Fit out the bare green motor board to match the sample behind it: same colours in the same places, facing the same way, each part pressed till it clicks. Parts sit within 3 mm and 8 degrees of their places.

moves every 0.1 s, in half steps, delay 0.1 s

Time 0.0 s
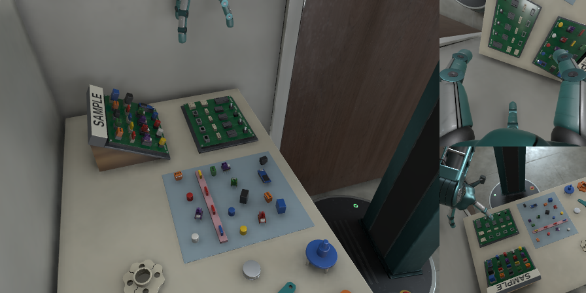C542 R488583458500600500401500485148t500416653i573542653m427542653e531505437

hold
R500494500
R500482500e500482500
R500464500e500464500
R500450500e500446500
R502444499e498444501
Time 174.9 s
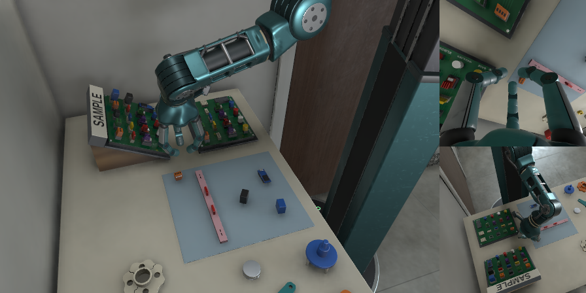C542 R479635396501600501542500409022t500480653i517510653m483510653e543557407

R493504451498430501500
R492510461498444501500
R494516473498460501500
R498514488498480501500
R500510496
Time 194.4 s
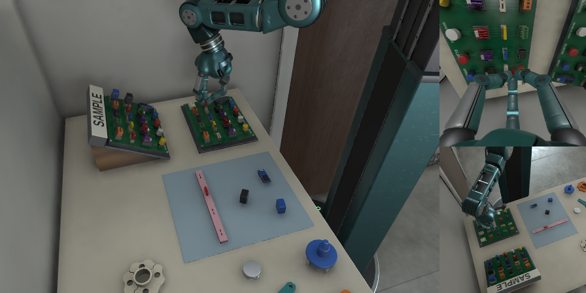C542 R492635452485599498403486522000t500491651i508505652m495503651e538556430

R499512507498500485500
R503504501
hold
hold
hold
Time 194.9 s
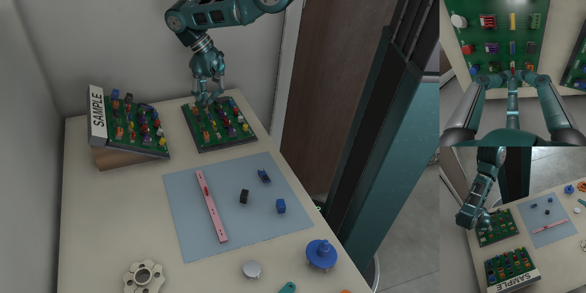C542 R493638453495600496403496522000t500491651i508505652m495503651e533553432

hold
hold
R496508500499498494500
R495514499499498489500m522487483
R496514500
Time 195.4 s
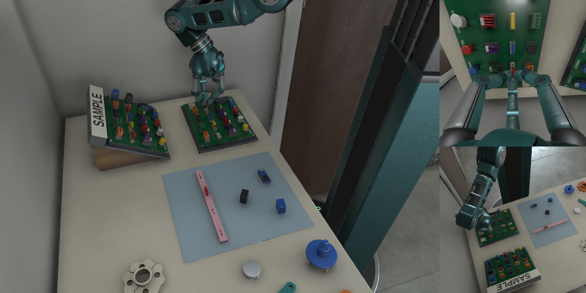C542 R492639453499600496402500521000t500491651i508505652m495503651e528551434

R498512501500500496500
R500510500
R500508500
R500510500
R500512500
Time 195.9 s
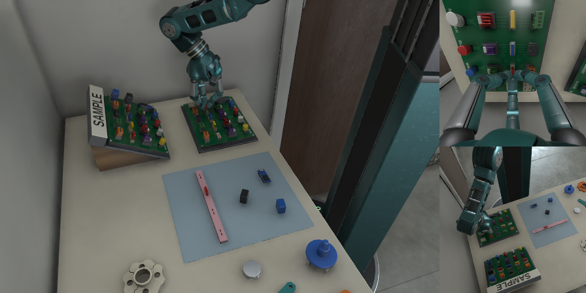C542 R492641454501600496402502521000t500491651i508505652m495503651e525549435

hold
R501508497
hold
hold
R501510497i473484478m521487484
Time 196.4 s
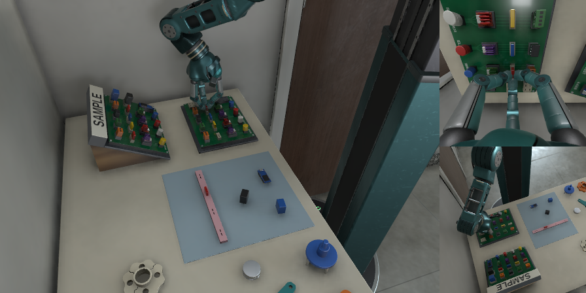C542 R492642454501600496402502521000t500492651i508505652m495503651e524549436

R501512497
R501514497
R501516497
hold
hold
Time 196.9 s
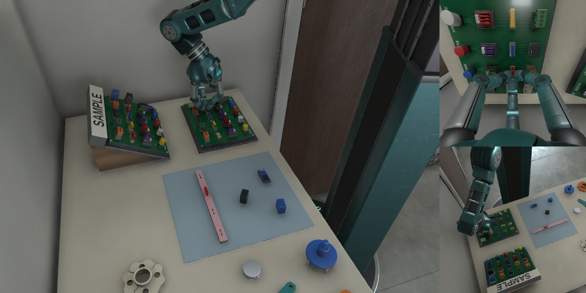C542 R492643454501600495402502521000t500491651i508504651m495503651e522548436

Rt500521487i474485479m524486479
hold
hold
R500504500
R500498500
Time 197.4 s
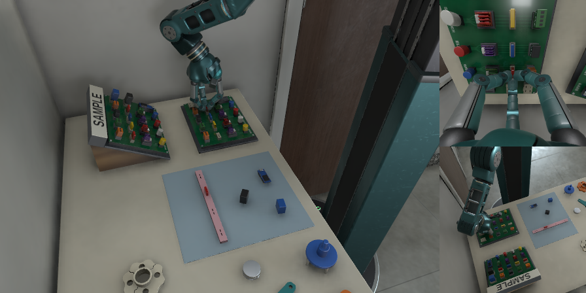C542 R492643454501600495402502521000t500491651i508504651m495503650e523548436

R499496498
R499494498
hold
hold
Ri473484478m523487481
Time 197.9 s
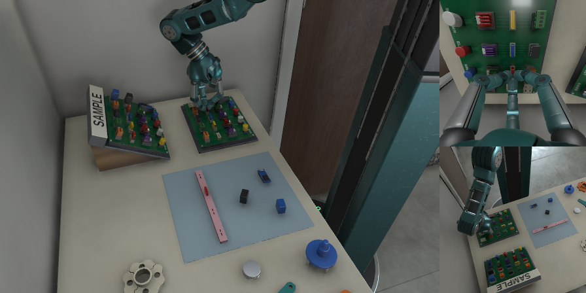C542 R492643453501600496402502521000t500491651i508505651m495503650e524549436

hold
Rt500516491i479487485m518490487
Rt500506497i492495496m507496496
Rt500499500i501500500m499500500
hold
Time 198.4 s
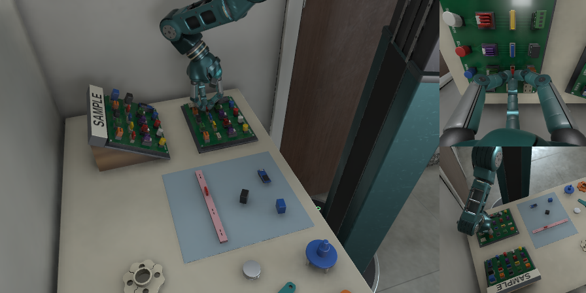C542 R492642453501600496402501521001t500490652i509505652m495503651e524549435

Rt500499499i501501499m499501499
Rt500499499i501501499m498501499
Rt500499499i502501499
Rt500499499
R502500499
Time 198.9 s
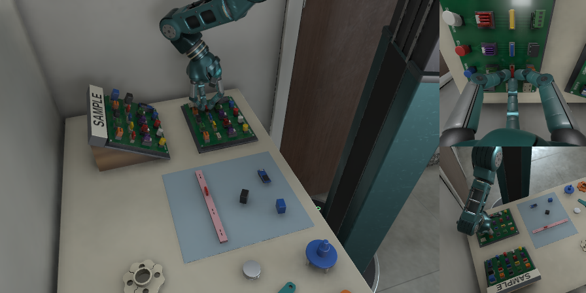C542 R492642453500600496402501521006t500487652i511506651m492504650e524549436

R502494496
R503486494t500500501i500500501m498501502
R503482494t500502501i498499501m500500502
R501484497500498500500
R502492499500482500500t500504501i497498501m503498501
